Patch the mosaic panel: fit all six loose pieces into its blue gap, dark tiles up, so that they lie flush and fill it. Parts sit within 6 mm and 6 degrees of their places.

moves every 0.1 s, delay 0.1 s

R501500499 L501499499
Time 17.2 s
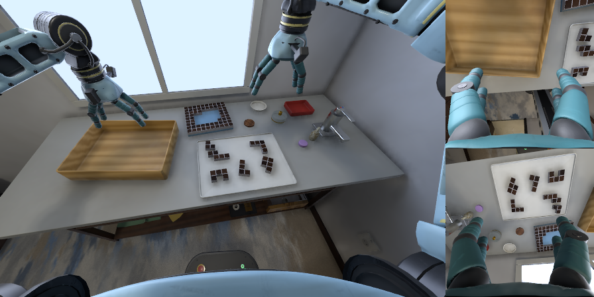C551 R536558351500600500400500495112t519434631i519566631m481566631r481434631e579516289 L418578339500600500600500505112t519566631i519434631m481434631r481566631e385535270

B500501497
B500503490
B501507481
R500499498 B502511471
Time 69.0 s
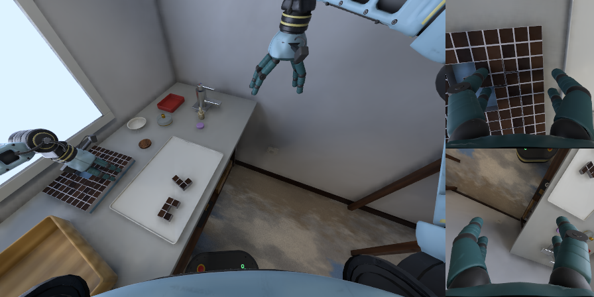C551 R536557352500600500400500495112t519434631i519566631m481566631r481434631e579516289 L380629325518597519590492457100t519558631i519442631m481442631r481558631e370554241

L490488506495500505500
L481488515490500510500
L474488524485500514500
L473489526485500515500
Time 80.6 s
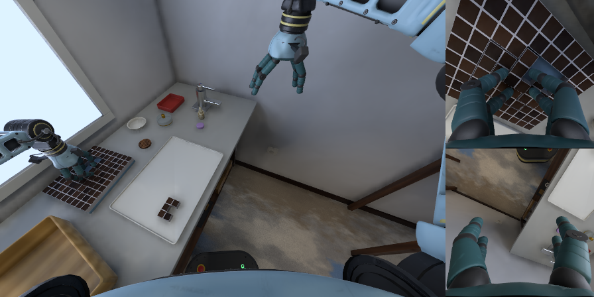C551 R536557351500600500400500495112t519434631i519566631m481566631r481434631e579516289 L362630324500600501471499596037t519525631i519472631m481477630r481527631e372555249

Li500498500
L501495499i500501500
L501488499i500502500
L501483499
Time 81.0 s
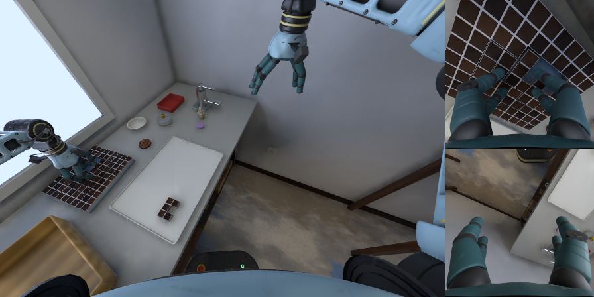C551 R536557351500600500400500495112t519434631i519566631m481566631r481434631e579516289 L362630324500600501471499596044t519529631i519469631m481471631r481529631e372555249

L501482499
L501486499
hold
L501496499
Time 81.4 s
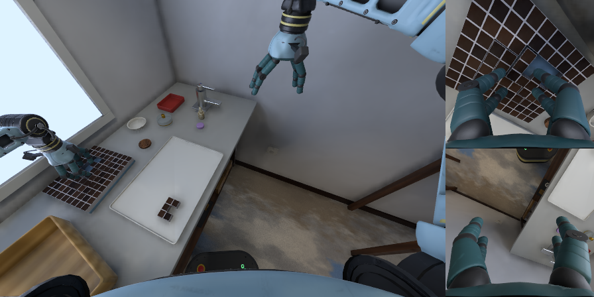C551 R536557351500600500400500495112t519434631i519566631m481566631r481434631e579516289 L362625324500600501471499596043t519529631i519470631m481471631r481529631e372554248

hold
hold
L503501498498500492500
L505504497495500484500
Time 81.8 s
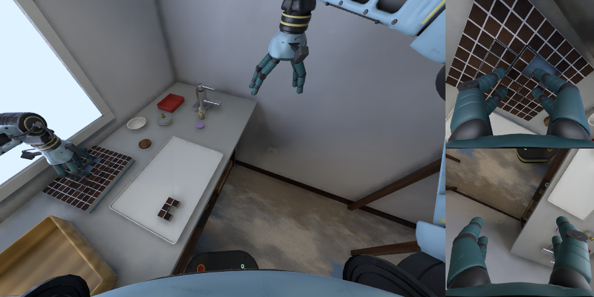C551 R536557351500600500400500495112t519434631i519566631m481566631r481434631e579516289 L362624324500600501471499596043t519529631i519470631m481471631r481529631e372553248

L507506496493500477500
L508507497493500477500
L506509497495500483500
L504510498
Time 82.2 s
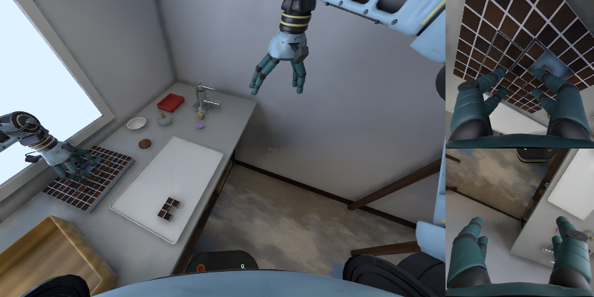C551 R536557352500600500400500495112t519434631i519566631m481566631r481434631e579516289 L365626323524597493472513595043t519529631i519470631m481471631r481529631e374555254

L502508498
L501506498
L500503496
L500501494
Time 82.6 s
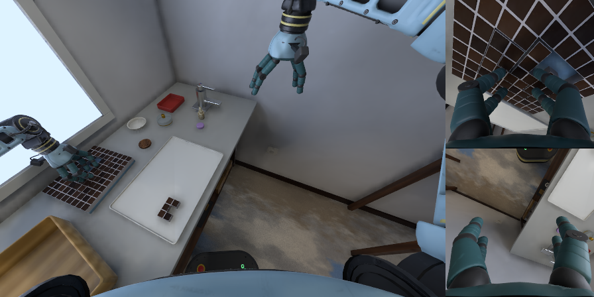C551 R536557351500600500400500495112t519434631i519566631m481566631r481434631e579516289 L365629322529595492473516595043t519529631i519470631m481471631r481529631e375557257

L500500494
L500498496
L501494499
L501490501500500501500
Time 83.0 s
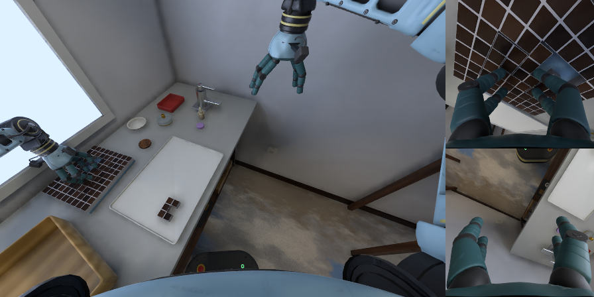C551 R536557351500600500400500495112t519434631i519566631m481566631r481434631e579516289 L365629321529596492473516595043t519529631i519470631m481471631r481529631e374557255

L500488503502500508500
L498488504505500516500
L496488505507500522500
L496489505507500523500
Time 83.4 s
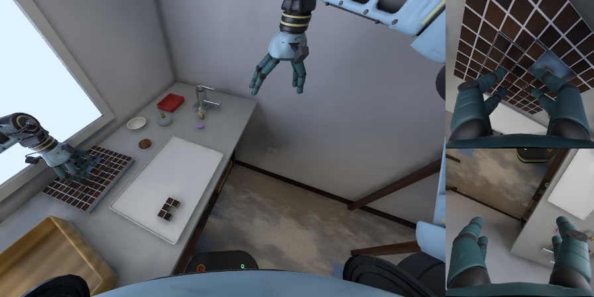C551 R536557351500600500400500495112t519434631i519566631m481566631r481434631e579516289 L364626322515599496471508595043t519529631i519470631m481471631r481529631e373555251

L497491503505500517500
L499495502
hold
hold
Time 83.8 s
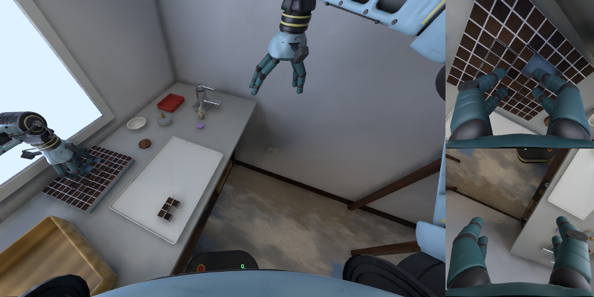C551 R536557352500600500400500495112t519434631i519566631m481566631r481434631e579516289 L362624324500600500471500596043t519529631i519470631m481471631r481529631e372554249

hold
hold
L513493494500497500500t500507500i500494500m500493500r500507500
L526489489500493500500
L545489482500487500500i500494500
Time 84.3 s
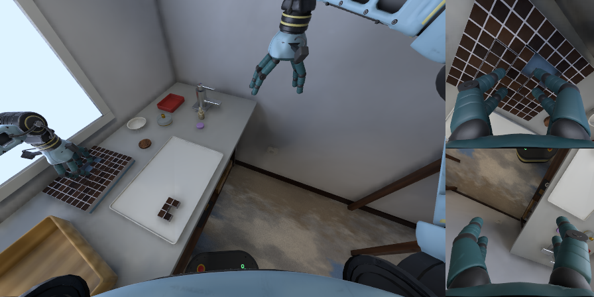C551 R536557351500600500400500495112t519434631i519566631m481566631r481434631e579516289 L363624323500600500470500595045t519530631i519470631m481470631r481530631e372554248

L561493477500483500500
L571497473500480500500
L576499472500478499500
L577499471500477499500
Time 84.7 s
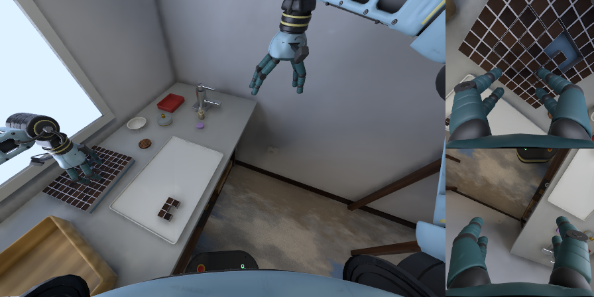C551 R536557351500600500400500495112t519434631i519566631m481566631r481434631e579516289 L380621317499600501455499589056t519536631i519464631m481465631r481536631e370553242

L578500471499477499500
L578500470499478499500e501500510
L578499470499478499500e503500518
L578499470499478499500e505499526
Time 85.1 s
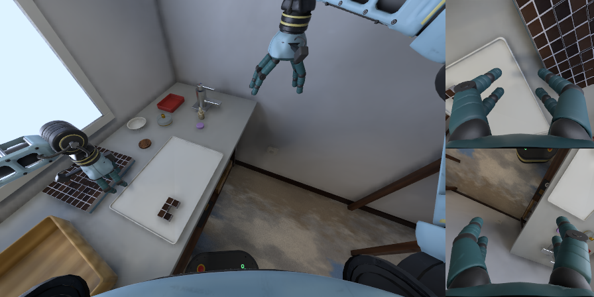C551 R536557352500600500400500495112t519434631i519566631m481566631r481434631e579516289 L405621308499600501433499574056t519536631i519464631m481464631r481536631e370553241

L577500470499478499500
L577500471500478498500
L575500471500478498500
L567500474500481499500
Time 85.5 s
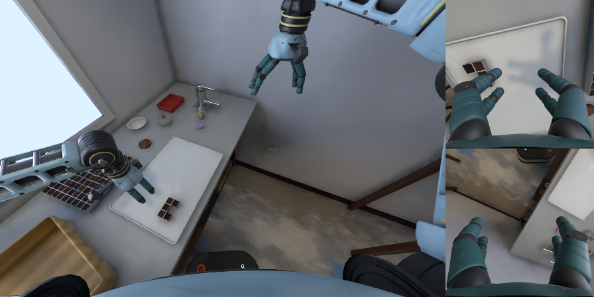C551 R536558352500600500400500495112t519434631i519566631m481566631r481434631e579516289 L433621298499600501415499553056t519536631i519464631m481464631r481536631e374554254

L555500478499484499500
L535500485
L519500492
hold
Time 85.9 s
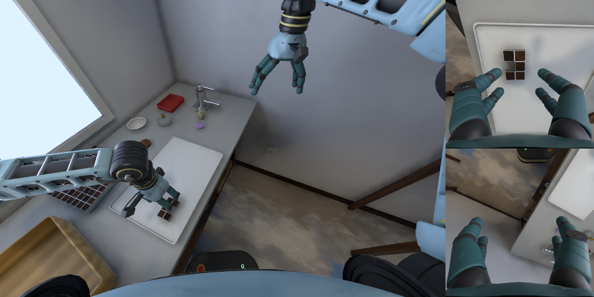C551 R536558352500600500400500495112t519434631i519566631m481566631r481434631e579516289 L449621292499600500408499539056t519536631i519464631m481464631r481536631e378556264

L502499498
hold
hold
hold
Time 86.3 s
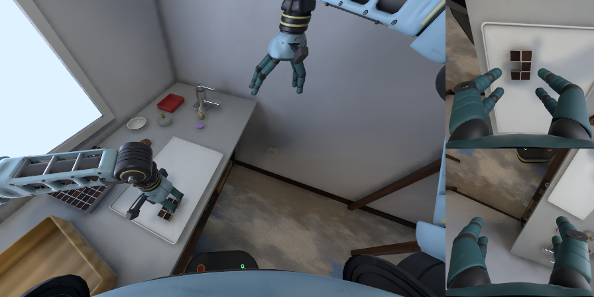C551 R536558352500600500400500495112t519434631i519566631m481566631r481434631e579516289 L450621291500600500407500538056t519536631i519464631m481464631r481536631e379556266

hold
L500500500
hold
hold
L500500499
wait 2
B498501500
B494503500
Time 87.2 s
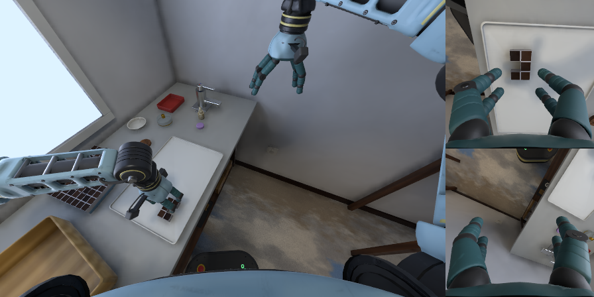C551 R536558352500600500400500495112t519434631i519566631m481566631r481434631e579516289 L450621291500600500407500538056t519536631i519464631m481464631r481536631e379556265

B492504500
hold
hold
hold
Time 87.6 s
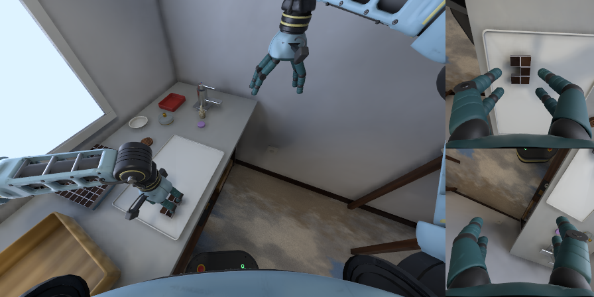C551 R536557352500600500400500495112t519434631i519566631m481566631r481434631e579516290 L450621291500600500407500538056t519536631i519464631m481464631r481536631e380556266

hold
hold
hold
hold
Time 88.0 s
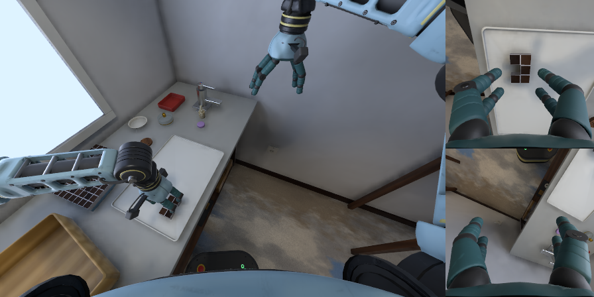C551 R536558351500600500400500495112t519434631i519566631m481566631r481434631e579516289 L450621291500600500407500538056t519536631i519464631m481464631r481536631e379556265

hold
hold
L500509500
L500517499
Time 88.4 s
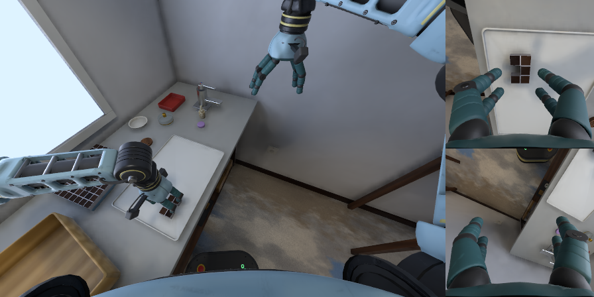C551 R536558352500600500400500495112t519434631i519566631m481566631r481434631e579516289 L450622291500600500407500538056t519536631i519464631m481464631r481536631e379556265

L500524499
L500524499
L500517499
L500509499
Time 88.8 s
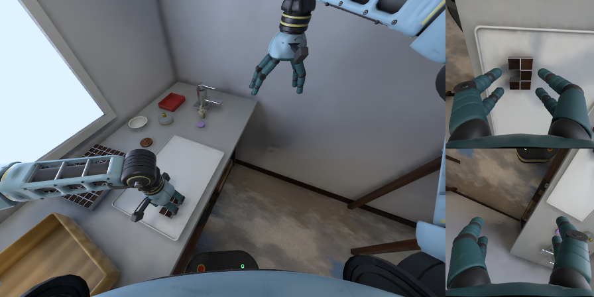C551 R536558352500600500400500495112t519434631i519566631m481566631r481434631e579516289 L450629291500600500407500538056t519536631i519464631m481464631r481536631e380559266

hold
hold
hold
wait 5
L500505499
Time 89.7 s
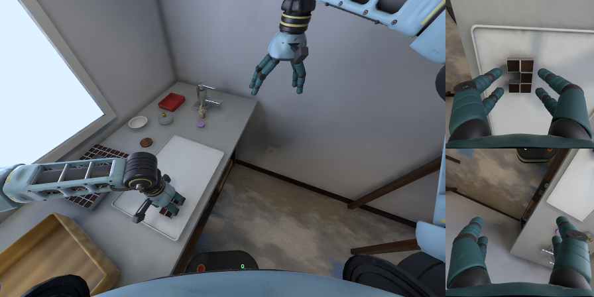C551 R536558352500600500400500495112t519434631i519566631m481566631r481434631e579516289 L450630291500600500407500538056t519536631i519464631m481464631r481536631e380560266

L501510500
L501514500
L501513499
L500509499
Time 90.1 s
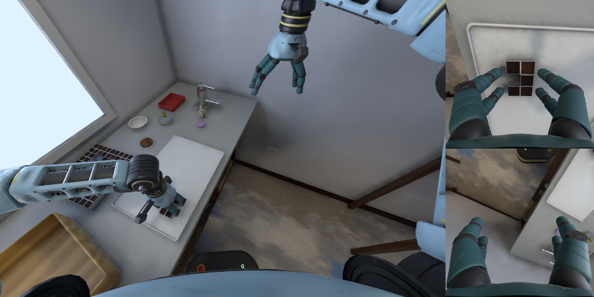C551 R536558352500600500400500495112t519434631i519566631m481566631r481434631e579516289 L450634291500600500407500538056t519536631i519464631m481464631r481536631e380561266

hold
hold
L500500499
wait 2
Lt500489500i500511500m500510500r500489500
Lt500496500i500506500m500506500r500494500
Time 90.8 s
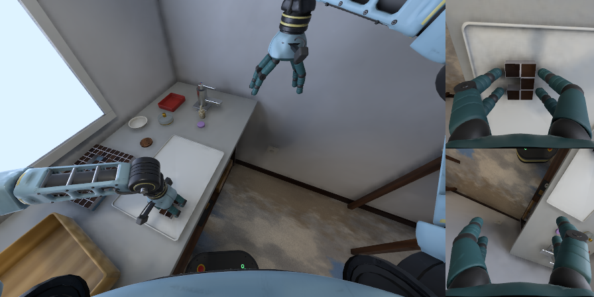C551 R536558352500600500400500495112t519434631i519566631m481566631r481434631e579516289 L450635291500600500407500538056t519536631i519464631m481464631r481536631e380562266

Lt500496500i500504500m500504500r500496500
Lt500499500i500501500m500501500
Lt500493498i500509498m500509498r500491498
Lt500488497i500517496m500516496r500483496
Lt500486496i500522494m500521494r500479495
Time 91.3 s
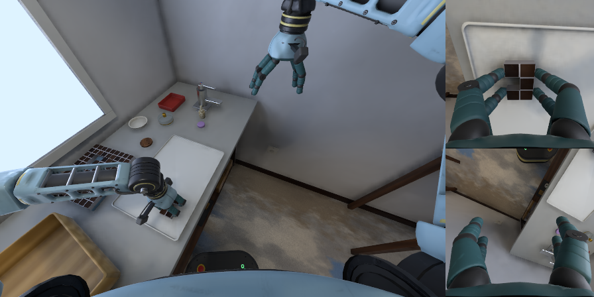C551 R536558352500600500400500495112t519434631i519566631m481566631r481434631e579516289 L450635291500600500407500538043t519529631i519470631m481471631r481529631e380562266

hold
L499491500
L498476501
L485466507500499500500
L465465516
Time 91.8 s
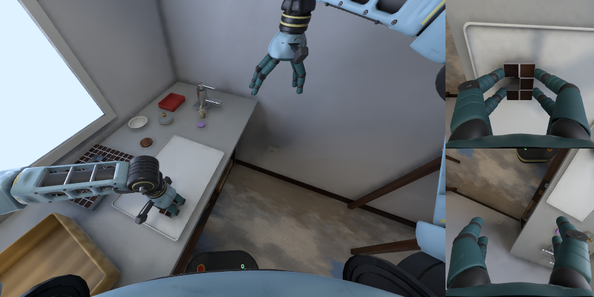C551 R536558351500600500400500495112t519434631i519566631m481566631r481434631e579516289 L450631292500600500407500538041t519528630i519471631m481471631r481528631e379559265

L445474526500499500500
L432485532500499500500
L427493535500499500500
L425498536
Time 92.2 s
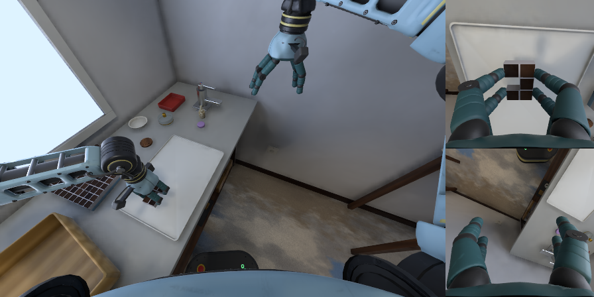C551 R536558352500600500400500495112t519434631i519566631m481566631r481434631e579516289 L435624299500600500407501537041t519528630i519471631m481471631r481528631e374556255

L424499536500498501500
L424500536
L424499536e499496499
L424500536501499501500e501496505
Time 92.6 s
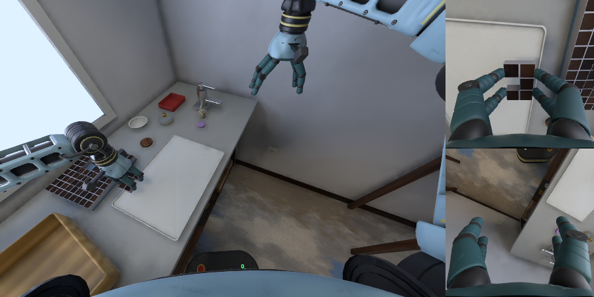C551 R536558352500600500400500495112t519434631i519566631m481566631r481434631e579516289 L407623313501600499406501535041t519528630i519471631m481471631r481528631e371554247

L424499536
L424500537501498501500
L425499537
L425499537
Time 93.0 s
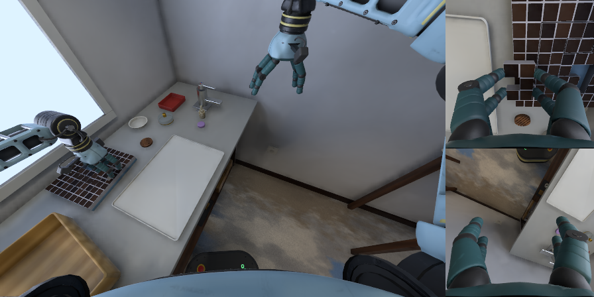C551 R536558352500600500400500495112t519434631i519566631m481566631r481434631e579516289 L382623325502600499406502534041t519528630i519471631m481471631r481528631e373554252

L435504531501499502500
L451512523
L470515514
hold
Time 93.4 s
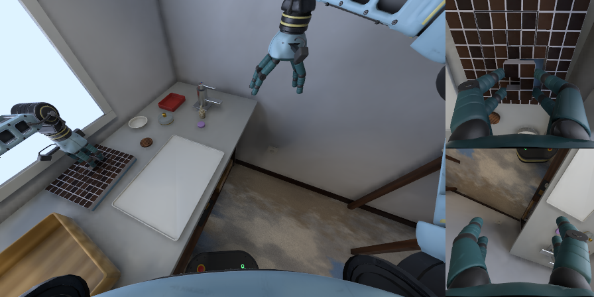C551 R536558351500600500400500495112t519434631i519566631m481566631r481434631e579516289 L362625335502600499405502533041t519528630i519471631m481471631r481528631e378556262

L495505502
hold
hold
hold
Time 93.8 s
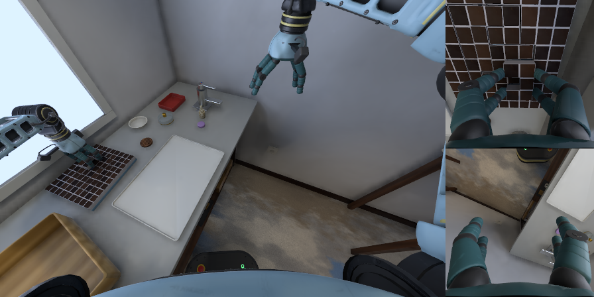C551 R536558351500600500400500495112t519434631i519566631m481566631r481434631e579516289 L359628336501600500405501533041t519528630i519471631m481471631r481528631e378557263

hold
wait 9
L502499500
L502499500499501500500
L502500500
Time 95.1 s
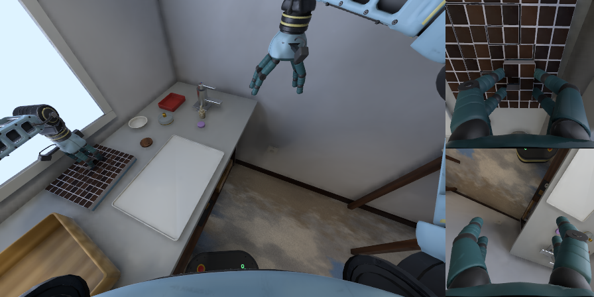C551 R536558351500600500400500495112t519434631i519566631m481566631r481434631e579516289 L359628337500600500405500533041t519528630i519471631m481471631r481528631e378557264

L501502500
L501503499
L501504499
L501503499
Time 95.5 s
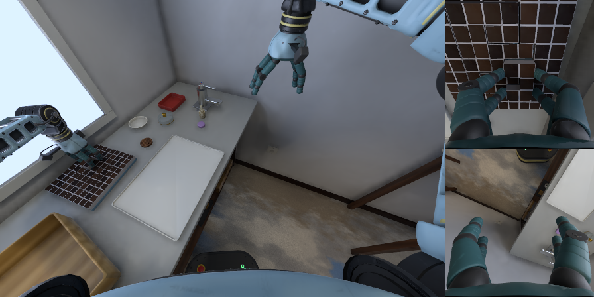C551 R536558351500600500400500495112t519434631i519566631m481566631r481434631e579516289 L359629337500600499406501533041t519528630i519471631m481471631r481528631e379558265

L501502499
hold
hold
hold
hold
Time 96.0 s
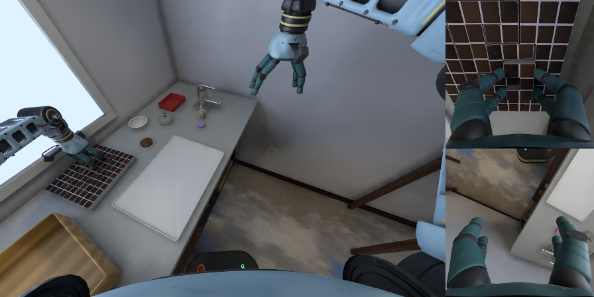C551 R536558351500600500400500495112t519434631i519566631m481566631r481434631e579516289 L359630337500600499406501533041t519528630i519471631m481471631r481528631e379558265

hold
L502498498
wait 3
Lt500491499i500516496m500516497r500485497
Lt500497500i500506499m500505499r500495499
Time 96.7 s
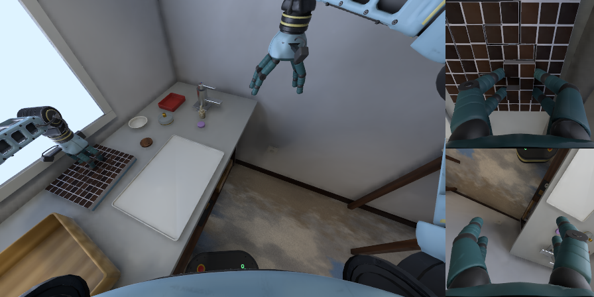C551 R536558351500600500400500495112t519434631i519566631m481566631r481434631e579516289 L359630337500600499406501533041t519528630i519471631m481471631r481528631e379558265

Lt500501500i500499500m500499500r500501500
Lt500503500i500497500m500497500r500503500
Lt500504500i500496500m500496500r500504500
hold
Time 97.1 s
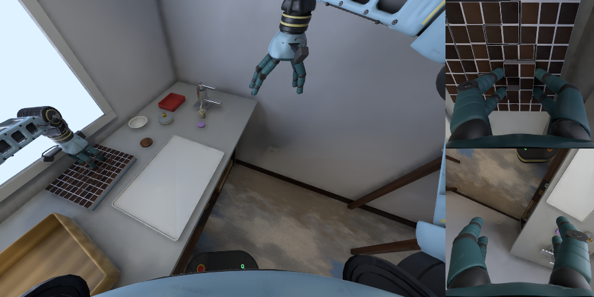C551 R536558351500600500400500495112t519434631i519566631m481566631r481434631e579516289 L359630337500600499406501533046t519530631i519468631m481469631r481531631e379558265

hold
Lt500502500r500502500
L501497499
L501491499
L501484499
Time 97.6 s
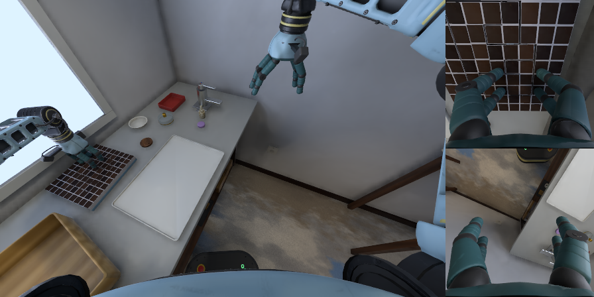C551 R536558351500600500400500495112t519434631i519566631m481566631r481434631e579516289 L359629337500600499406501533051t519534631i519466631m481467631r481534631e379557265

L501482499
L501484498
L501489498m500499500
hold
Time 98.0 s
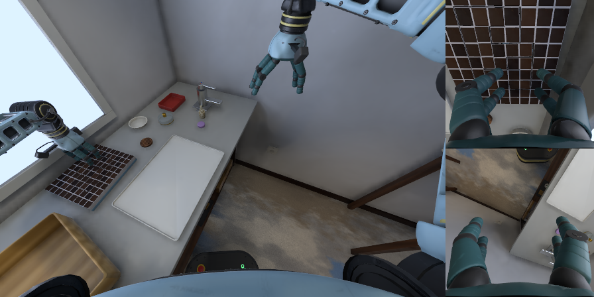C551 R536558351500600500400500495112t519434631i519566631m481566631r481434631e579516289 L359625337500600499406501533052t519534631i519466631m481466631r481534631e378556264

hold
hold
L503488497t500506500i500494500m500494500r500506500
L505476494t500518500i500482500m500482500r500518500
L507461491t500518500i500482500m500482500r500518500
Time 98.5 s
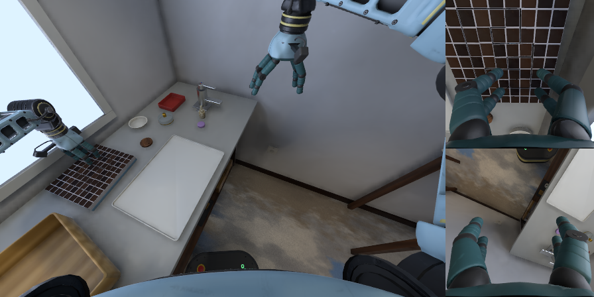C551 R536558351500600500400500495112t519434631i519566631m481566631r481434631e579516289 L360622336500600499406501533057t519537631i519464631m481463631r481536631e378555262

L509451488i500486500r500514500
L509447487
L509448488
L508456489
